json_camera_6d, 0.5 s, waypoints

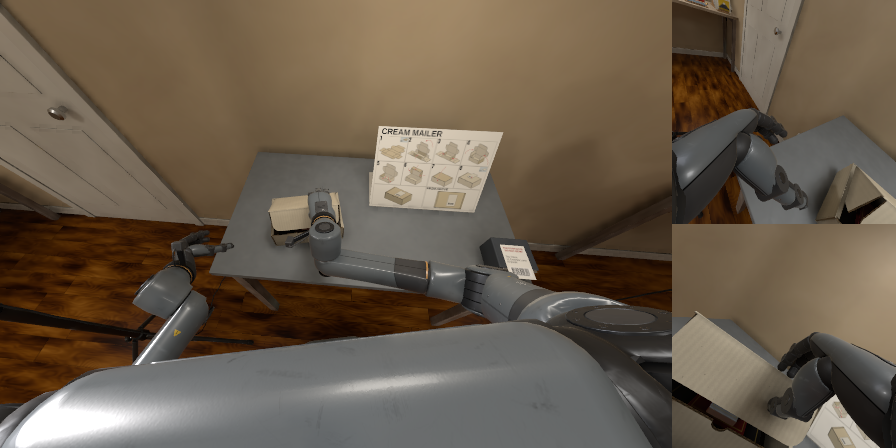R -61 -47 717, -5 9 99, -10 -99 9, 41, tips 16 17 124, 26 75 125, 6 75 124, -15 75 121. L -345 50 643, 45 -24 86, 89 24 -39, 83, tips 17 3 124, 28 -96 125, 6 -97 125, -17 -96 121. Base. Head -6 58. Camera 1524, 0 -53 -85
{"right": {"position": [-0.061, -0.047, 0.717], "rotation": [-0.994, 0.095, -0.058, -0.100, -0.991, 0.087], "gripper": 0.041, "thumb": [0.016, 0.017, 0.124], "index": [0.026, 0.075, 0.125], "middle": [0.006, 0.075, 0.124], "ring": [-0.015, 0.075, 0.121]}, "left": {"position": [-0.345, 0.050, 0.643], "rotation": [0.115, -0.941, -0.317, 0.887, 0.241, -0.393], "gripper": 0.083, "thumb": [0.017, 0.003, 0.124], "index": [0.028, -0.096, 0.125], "middle": [0.006, -0.097, 0.125], "ring": [-0.017, -0.096, 0.121]}, "base": [0.000, 0.000, 0.000], "head": [-0.103, 1.013]}

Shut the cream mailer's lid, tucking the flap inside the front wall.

{"right": {"position": [-0.059, -0.035, 0.740], "rotation": [-0.992, 0.105, -0.062, -0.096, -0.986, -0.136], "gripper": 0.022, "thumb": [0.018, 0.027, 0.123], "index": [0.026, 0.070, 0.125], "middle": [0.006, 0.073, 0.124], "ring": [-0.015, 0.069, 0.121]}, "left": {"position": [-0.345, 0.050, 0.644], "rotation": [0.112, -0.943, -0.312, 0.887, 0.237, -0.396], "gripper": 0.084, "thumb": [0.017, 0.004, 0.124], "index": [0.028, -0.096, 0.125], "middle": [0.006, -0.096, 0.125], "ring": [-0.017, -0.096, 0.121]}, "base": [0.000, 0.000, 0.000], "head": [-0.103, 1.012]}
